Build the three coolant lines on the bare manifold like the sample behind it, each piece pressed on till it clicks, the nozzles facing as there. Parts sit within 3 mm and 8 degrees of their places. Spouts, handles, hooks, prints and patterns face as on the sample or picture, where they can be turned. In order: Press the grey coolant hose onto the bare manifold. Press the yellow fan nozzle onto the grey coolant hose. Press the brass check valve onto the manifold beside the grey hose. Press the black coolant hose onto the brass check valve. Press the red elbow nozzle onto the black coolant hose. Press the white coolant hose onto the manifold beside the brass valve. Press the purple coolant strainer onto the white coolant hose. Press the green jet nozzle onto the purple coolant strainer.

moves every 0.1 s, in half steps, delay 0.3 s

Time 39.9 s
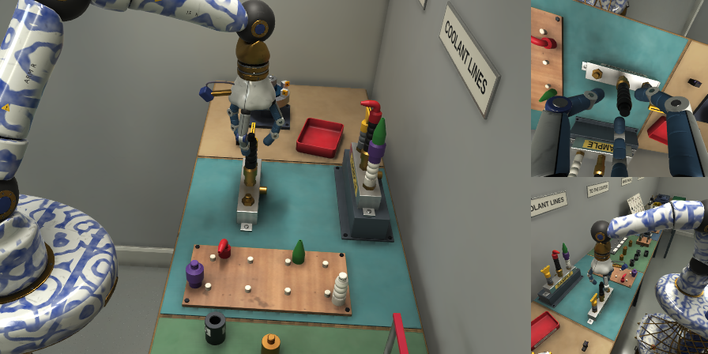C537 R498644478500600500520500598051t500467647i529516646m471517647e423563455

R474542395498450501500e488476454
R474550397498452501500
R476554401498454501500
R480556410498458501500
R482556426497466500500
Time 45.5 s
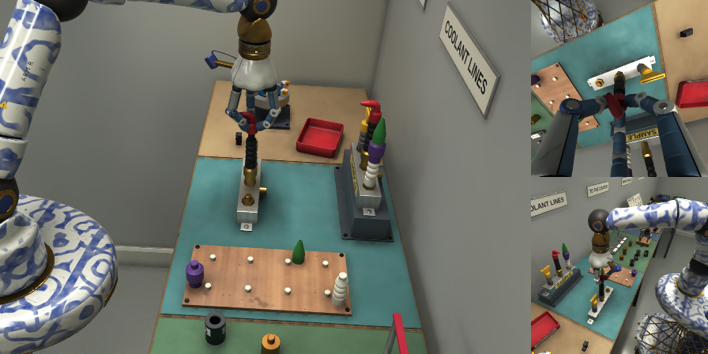C537 R500640486499600500579501561017t500483645i514508644m486509644e423567461

R501526502
R500528500
R500534500
hold
hold
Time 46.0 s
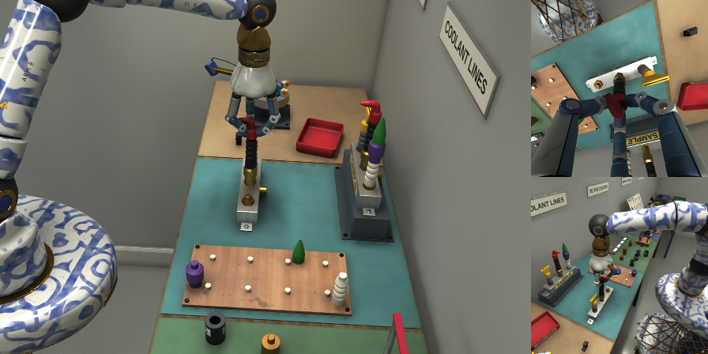C537 R499642485500600500579500561016t500483644i514508644m486509644e423567461

R503524500
hold
R500520500
R500508500
R500496500
R500494500
hold
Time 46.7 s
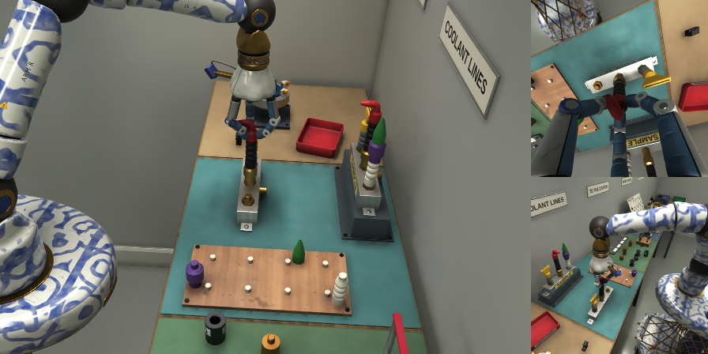C537 R499643485500600500579500561016t500484644i513508643m486509643e423567461

hold
R499500498t500513493i484491490m517490490e498500507
R499504498t500500499i499500500m501500500
Rt500499500i501500500m499500500
Rt500499500i501500500m499500500
R500504500t500498500i501500500m499500500
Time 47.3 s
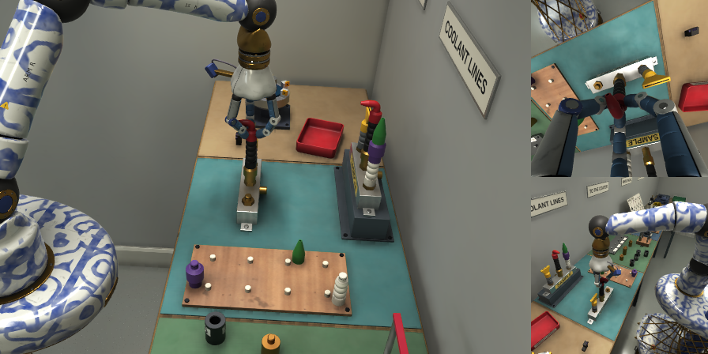C537 R499643485500600500579501561018t500482644i514508644m485509644e423567462

Rt500498500i502501500m498501500
Rt500489501i510506501m491505501
Rt500488502i515508502m486507502
Rt500490502i511506502m490505502
Rt500495501
R500492500t500500501i499500501m500500501
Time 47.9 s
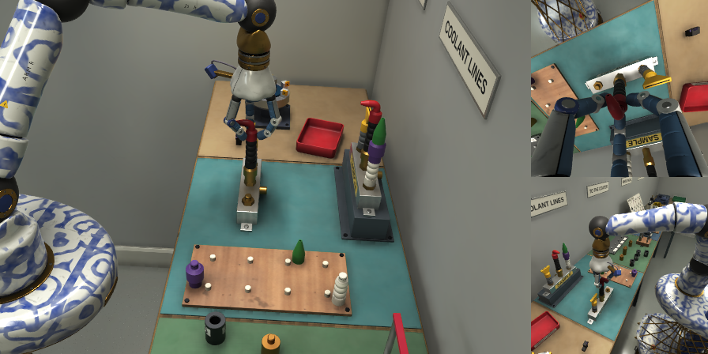C537 R499644485499600500579501561033t500474645i521512645m479513645e423567462

R500476500t500501500
R506456491
R515434474502500499500
R531436447
R547468415500500500500
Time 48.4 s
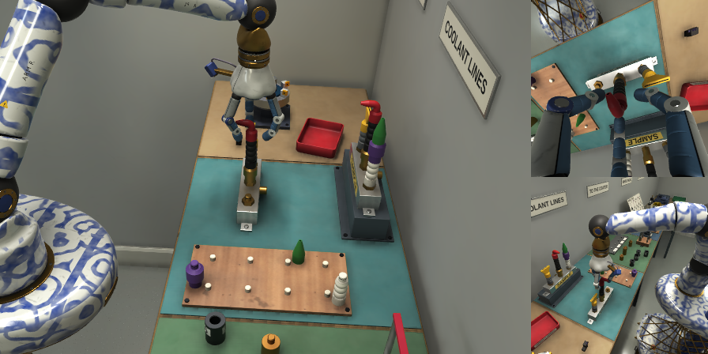C537 R500639485500600500579501561047t500469647i527516647m472516647e423566461

R558504394e542508479
R562530389
R562542389
R560550390
R562552392499502498500
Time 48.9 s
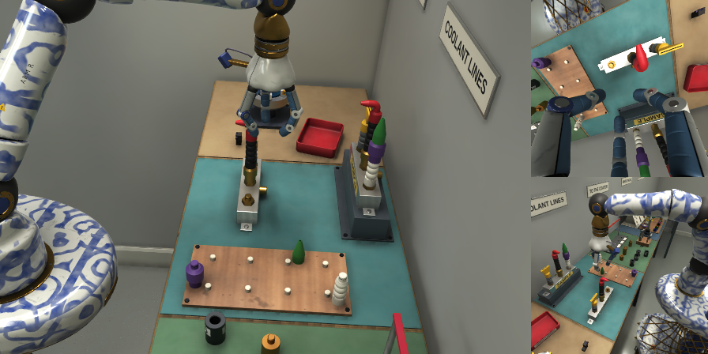C537 R512633463500600500579500561046t500469646i527516647m473516647e431566454

R560552393
R560552393e566540468
R560554393e568546464
R556554398e566548458
R551552405
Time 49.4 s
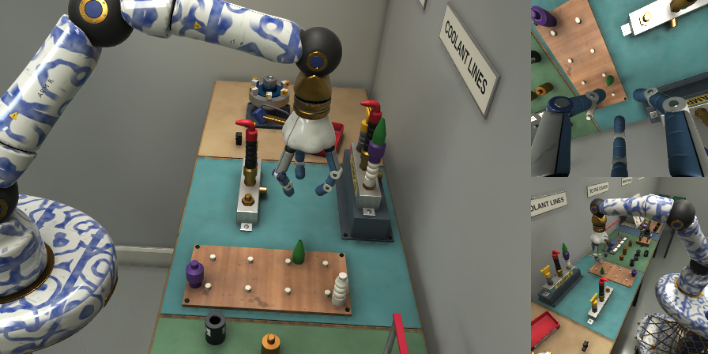C537 R528647435500600500580500560046t500469646i527516647m473516647e448574446

R543546423
R529536451
R513524478
R504514492
R500510497
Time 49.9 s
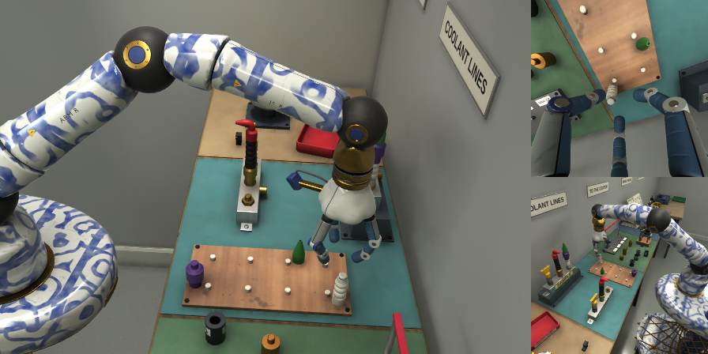C537 R540659414500600500580500560046t500469646i527516647m473516647e463586435

hold
hold
hold
hold
R499518496t500505500i495497500m505497500
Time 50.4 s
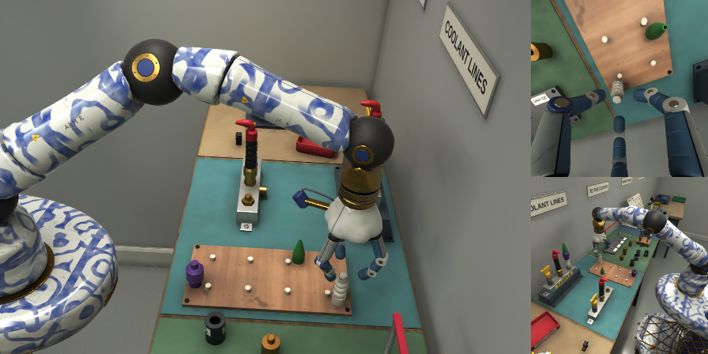C537 R541662412500600500580500560046t500469646i527516647m473516647e464587434

R500534493t500510500i490494500m510494500
R500542493t500512500i489493500m511494500
R498538497t500503499i495497498m505497498
R499528498t500513495i483490491m517490491
R500516500t500503500i498499500m503498500
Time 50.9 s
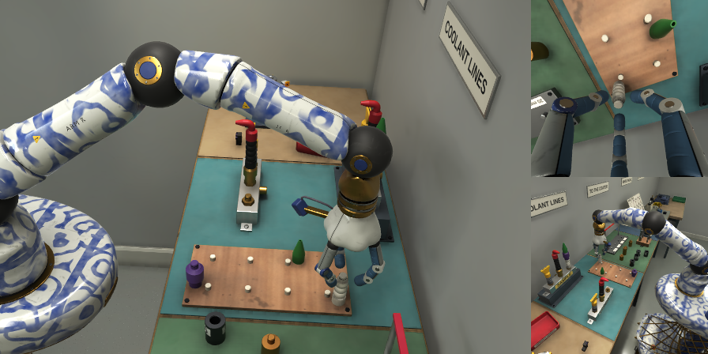C537 R541668411500600500580500560029t500478647i519511647m480511647e465588434

R500508500t500508497i489494495m511494495
Rt500518491i477487485m523487486
Rt500524486i470483477m529483478
Rt500521488i473485481m526485481
R500502500t500518490i476486484m524487484
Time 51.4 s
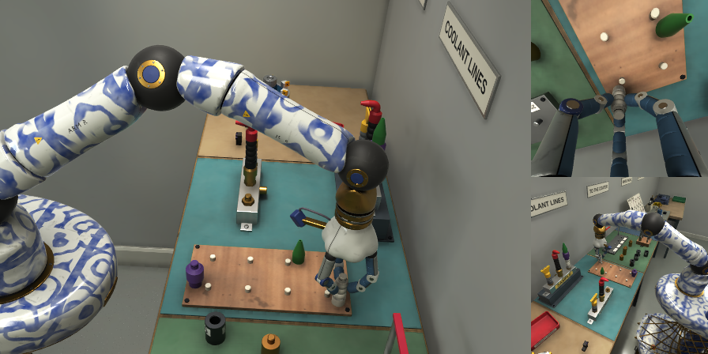C537 R541671411501600500580499560017t500483645i514508645m486508645e465589435

R500490500i477487485m523488485
R498472504t500517491
R488442517500496500500e481474512
R475424533498490501500e468460521
R457428559498480501500e449446533
R442444580500472500500i477487485m522488486e435440541
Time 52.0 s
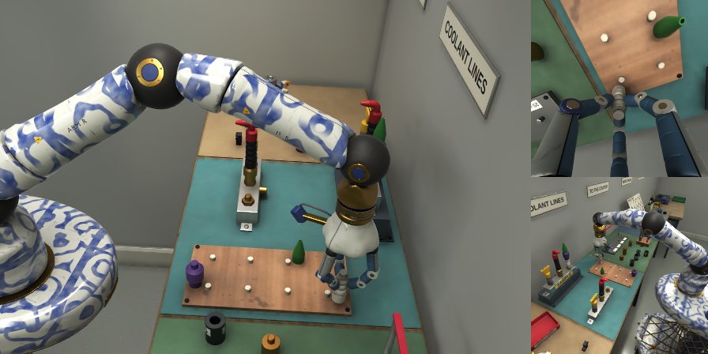C537 R540666412501600500579499561016t500483645i514508645m486508645e463586435

R433460595501466502500e428442544
R428472601500466503500
R428484604500466503500
R426490605500464500500
R425492603500464500500t500516491i478487485
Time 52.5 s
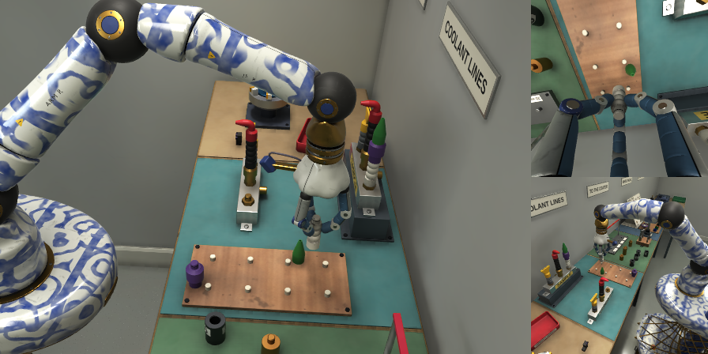C537 R523652435500600500559500580017t500483645i514508645m486508645e446571445

R425494603500464503500
R430496597500466503500
R439498585501470502500e456488515
R457502562501478502500
R475508536501488502500t500517491i477487484m523488485
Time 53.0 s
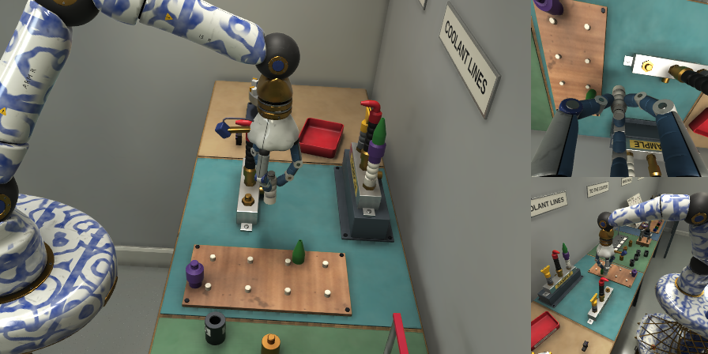C537 R506650460501600499534500594017t500483645i514508645m486508645e429562450

R489510516
R496508505500498500500
R500504500
hold
hold
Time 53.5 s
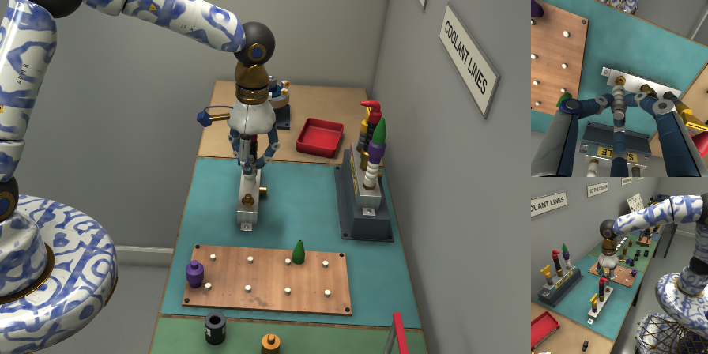C537 R499652469500600500523500597017t500483645i514508645m486508645e424562452

hold
hold
R498510501t500523486i470483476m529484477
R497520502t500525485i468482474m531483475
R498526501
R498526501
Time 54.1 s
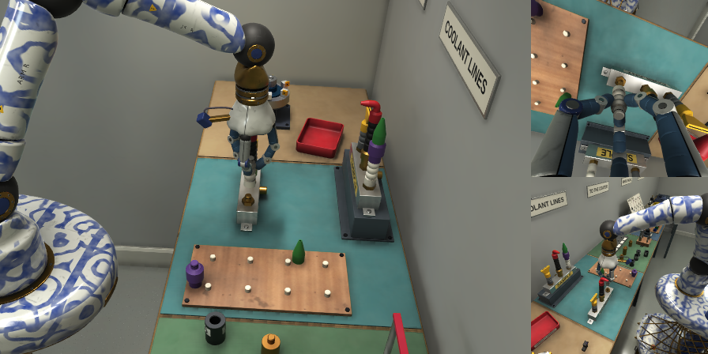C537 R499652469500600500523500597016t500483645i514508645m486508645e425562452

R498522501
R498518501
R500516500
R499516498
R499520498
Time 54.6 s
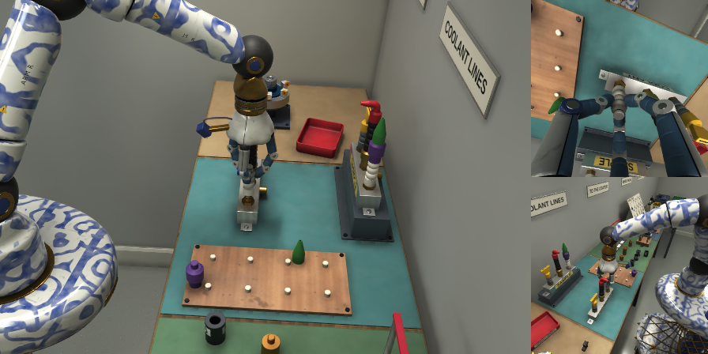C537 R499659469500600500523500597016t500483645i513508645m486508644e426563454

R500522497
R502522499
R502524499
R502524499
hold
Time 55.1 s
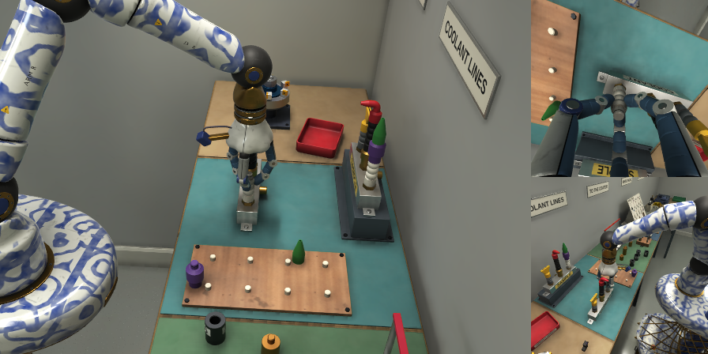C537 R499663469501600500523500597016t500483644i513508644m487508644e427564454

R500524500
hold
R500522500
R500508500
R500494500
R500492500
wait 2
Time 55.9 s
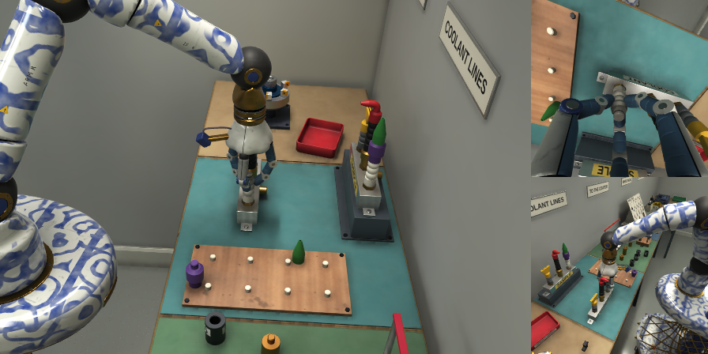C537 R499662469500600500523500597016t500483644i513508644m487508644e427564454

R500500500t500513494i482490490m517490490
R500502500t500501500i499500500m501500500
R500504500t500499500i501500500m499500500
Rt500499500i501501500m499501500
Rt500498499i501501499m499501499
Ri501501500m498501500
Rt500490501i510506501m490506501
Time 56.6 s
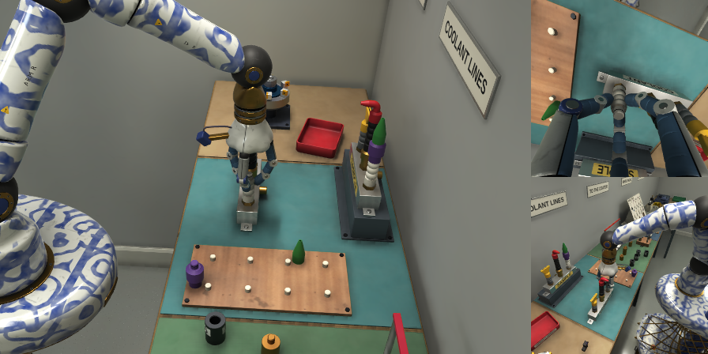C537 R499662469500600500523500597020t500481645i515509645m485509645e427564454

Rt500484502i517510502m485509502
Rt500487501i513508501
R500498500
R500486500t500498500i502501500
R499470496e490492497
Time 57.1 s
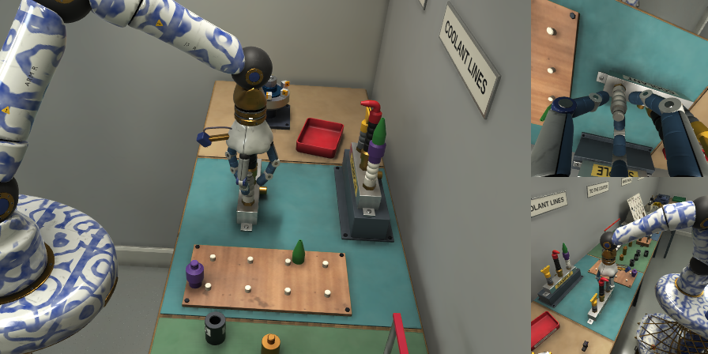C537 R499663469500600500523500597046t500468646i527516646m474515646e427564454

R492452479
R482442459
R468456427
R457482402
R452506391
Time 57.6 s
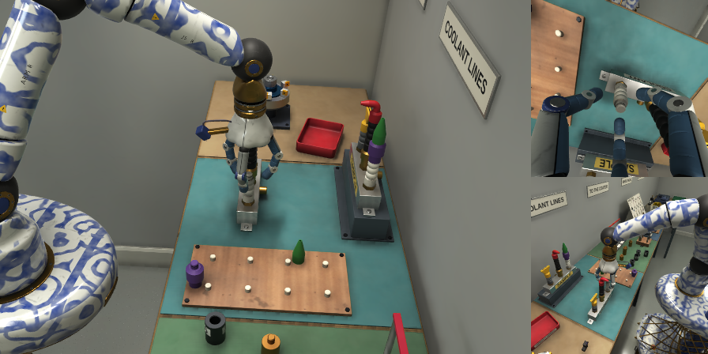C537 R497654465501600500523500597055t500464646i531518646m469518646e423560450

R452520389
R450530390e476482451
R450534390
R455534399
R460532410
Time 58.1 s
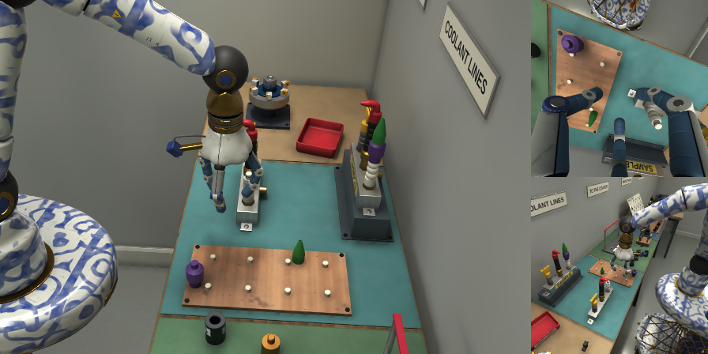C537 R486655441501600501523499597055t500464646i531518646m469518646e415551433

R473528437
R485524466
R494518485
R498510494
hold
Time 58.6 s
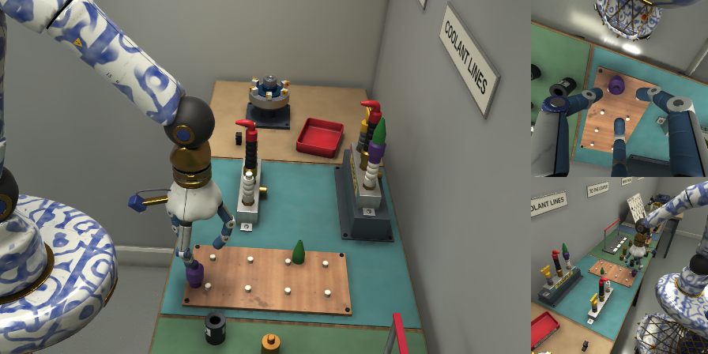C537 R476664418501600501523499597055t500464646i531518646m469518646e413550426

R500502500
hold
hold
hold
R501518504t500504500i496498500m504498500
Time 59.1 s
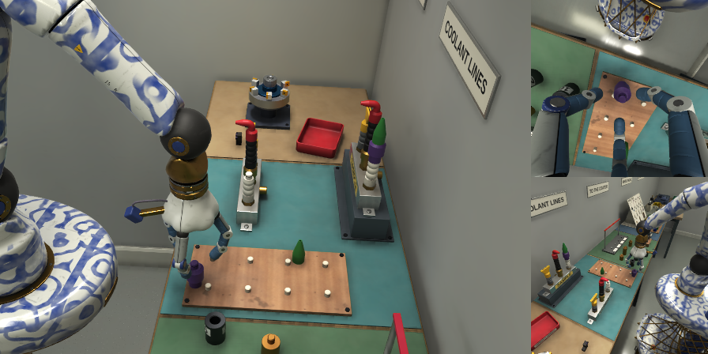C537 R476665417500600500523500597055t500464646i531518646m469518646e414550426

R500536507t500510500i492495500m509495500
R500544507t500511500i490494500m510494500
R500540503t500502500i499499500m501499500
R501530502t500508497i489494496m510494496
R500518500t500502500i499499500m502499500
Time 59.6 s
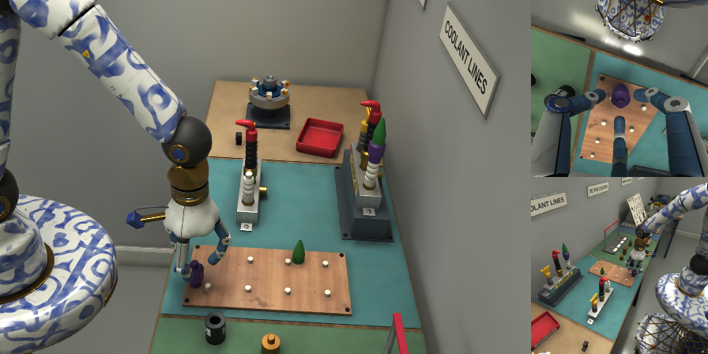C537 R476672419500600500523500597037t500474646i523513646m477513646e419552430

Rt500503501i498499501m502499501
Rt500502500i496497499m504498499
Rt500514494i481489490m519489490
Rt500525486i469482479m531482479
R501498502t500520490i475486485m525486485
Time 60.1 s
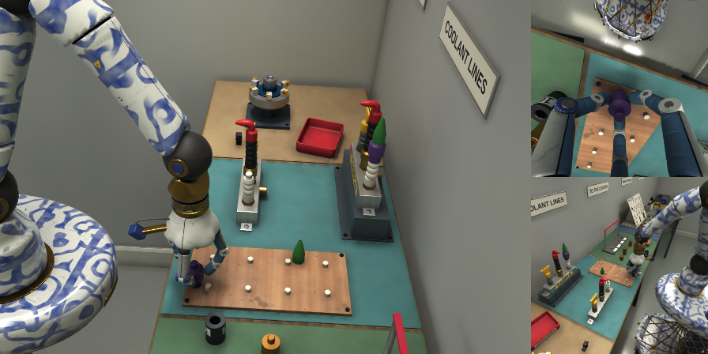C537 R476675419500600500523500597030t500477646i520512646m480512646e422553432

R502486503t500518491i478487487m522487487e491498504
R504470509t500517492i479488488m521488488
R513452530t500516493i480488489m520489489
R525440554i480489489m519489489
R536434575m519489490
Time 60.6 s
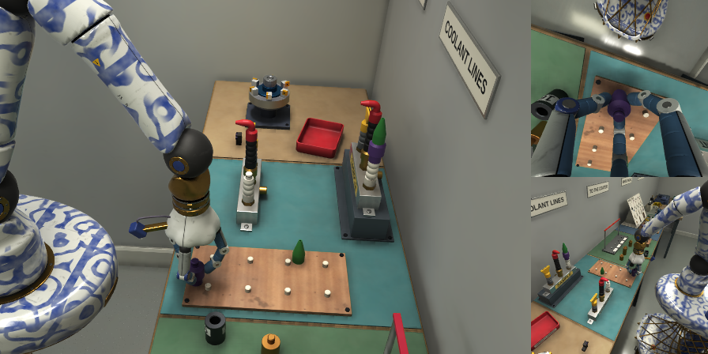C537 R477673420500600500523500597026t500479645i518510645m482510645e420553432

R540434587t500515493i481489490m518489490
R543436595i482489490m518490490
R544438599t500514494m517490491
R545440601i483490491e513516548
R544442599
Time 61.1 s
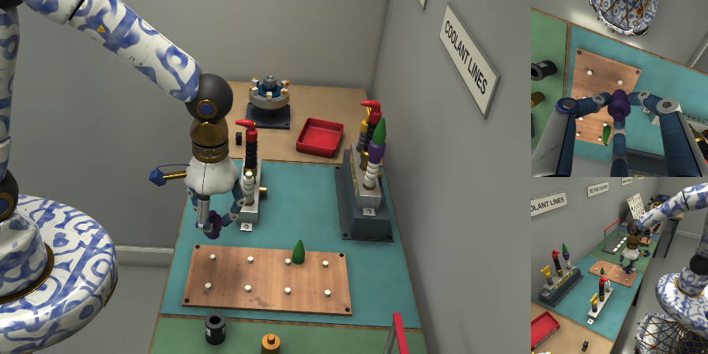C537 R487654441500600499523501597026t500478645i518510645m482510645e415552434

R542448596
R538458584t500513494i484490491m516491491
R528474561
R519488538
R510498517
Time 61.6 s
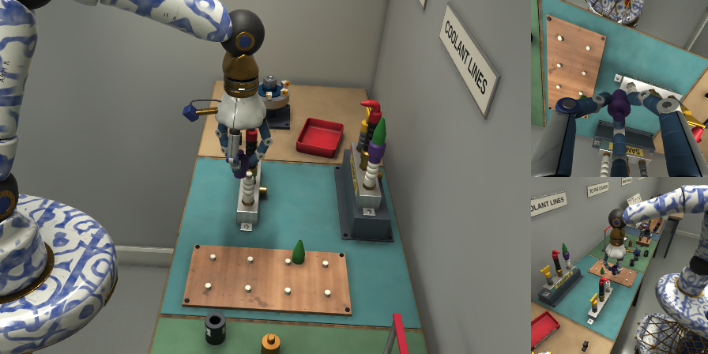C537 R496641464500600499523501597026t500478645i518510645m482510645e420557446

R504504505
R500506500
hold
hold
hold
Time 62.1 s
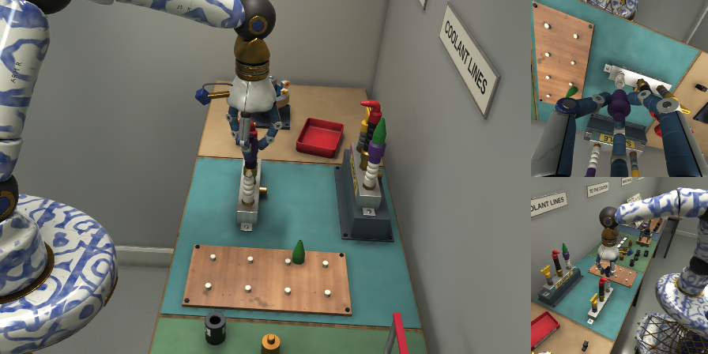C537 R499641469500600500523500597026t500478645i518510645m482510645e422559449

R499516498t500521489i475485484m525485484
R497532500t500527485i469482477m531482477
R497534500t500527484i468481476m531481476
R497528500
R500522500e504508512
R500518500
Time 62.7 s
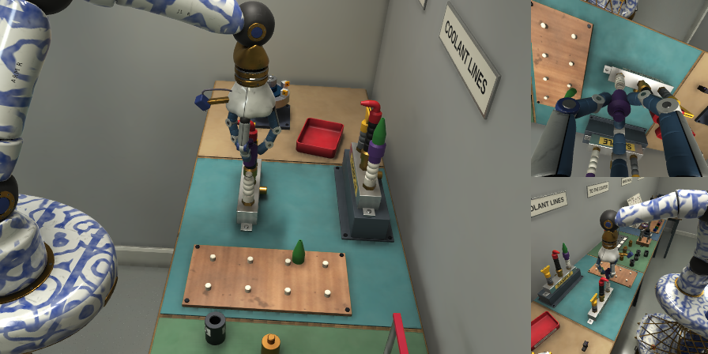C537 R498645469500600500523500597025t500479645i518510645m483510645e423560450

R500516500t500524487i471482479m529483480
R499516498t500518491i477486486m522486486
R500520500
R500522500t500520490i476485484m524485485
R499522498t500519491i477485486m523486486
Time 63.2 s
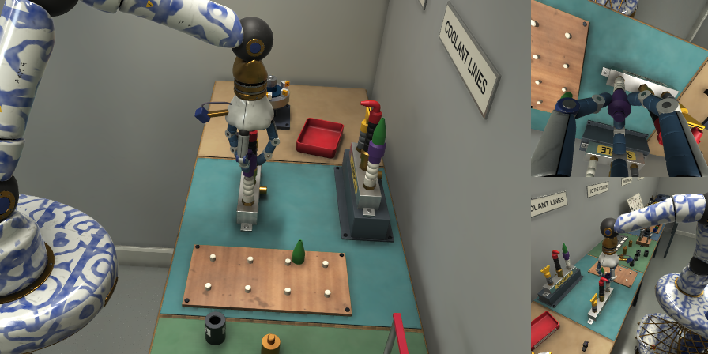C537 R498651469500600500523500597025t500479645i518510645m482510645e423561452

R500528500t500521489i474484483m526485483
Rt500524487i471483479m530483479
Rt500526485i468481476m532482476
Ri468481477
R497524500
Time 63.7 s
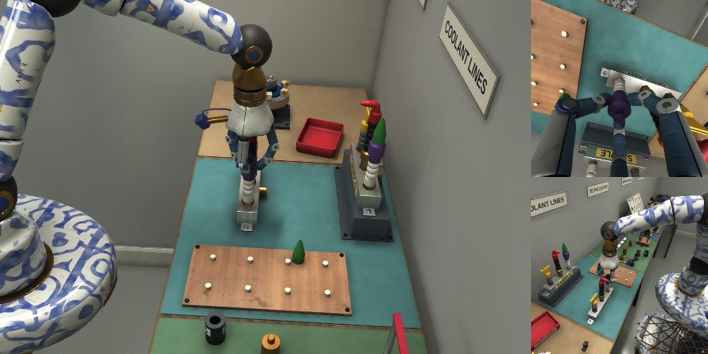C537 R499653469501600500523500597025t500479645i517511644m482510644e424562452

hold
hold
R500508500
R500494500
R500494500
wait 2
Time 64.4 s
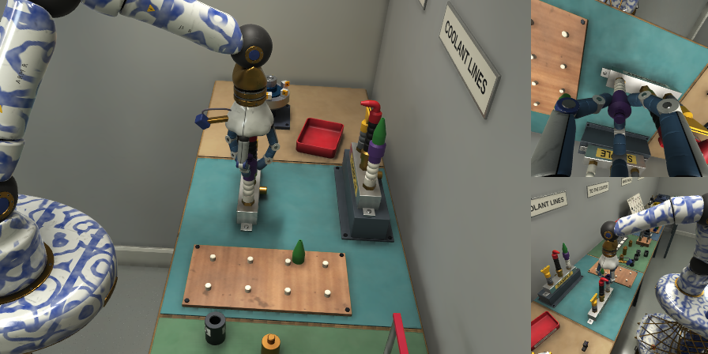C537 R499653469500600500523500597025t500480644i517511645m482510644e424562452

R500500500t500514494i482489491m518490491
R500502500t500501500i499500500m501500500
R500504500t500499500i501500500m499500500
Rt500499500i501501500m499501500
Rt500498499i501501499m499501499
Ri502501500m498501500
Rt500490501i510505501m491505501
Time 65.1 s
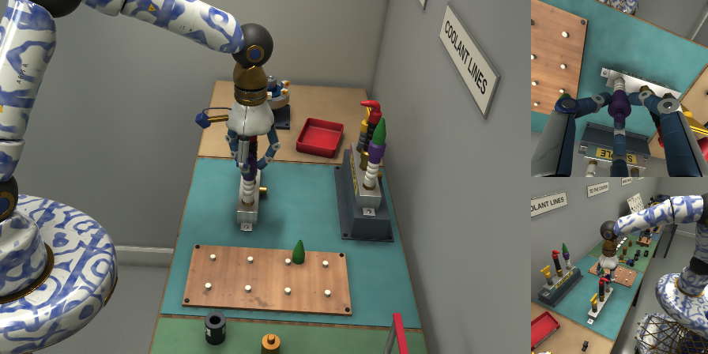C537 R499653469500600500523500597029t500477645i519512645m480511645e424562452

Rt500487502i511506502m489506502
Rt500491501
Rt500496501
R500492500t500501500i500499500m501500500
R500480500
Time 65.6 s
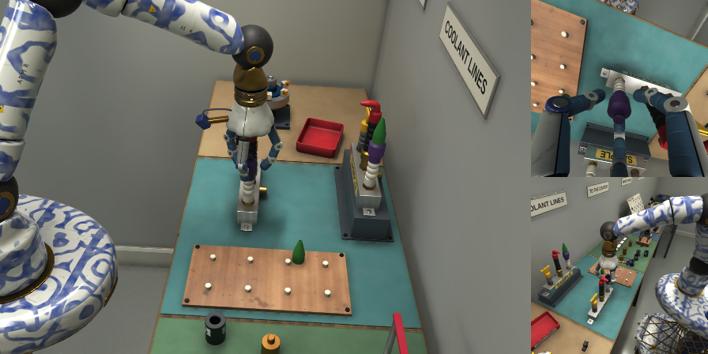C537 R499653469500600500523500597052t500465646i529517646m471517646e424562452

R502460493t500502500
R513440480500496500500
R532440459500490500500e511498484
R553464433500484500500e532508486
R567496415500480500500e552516486
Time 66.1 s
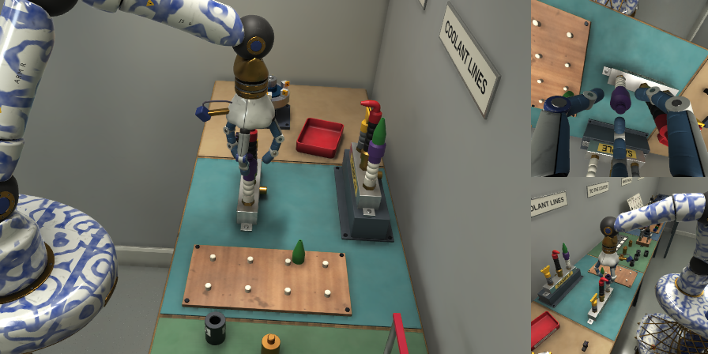C537 R500643466501600500521500598051t500467646i530517647m471517646e423560449

R571522408500480500500
R567542413500480500500
R560560420500482500500
R550574433499486498500
R534584455499490498500
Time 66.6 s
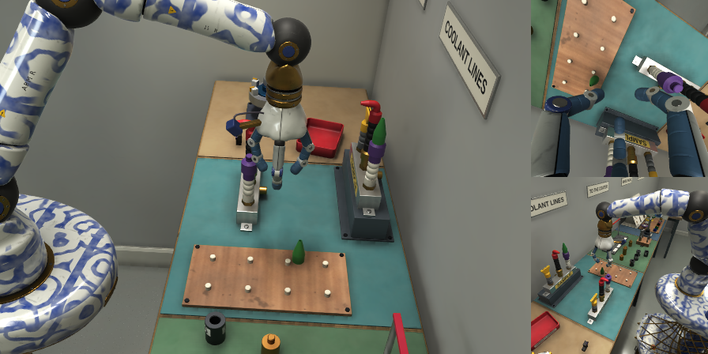C537 R516645447500600500505500600051t500467646i530517646m471517646e437565445

R518576477499494498500
R506556491e519520508
R500534497e507512510
R498518501
R500508500
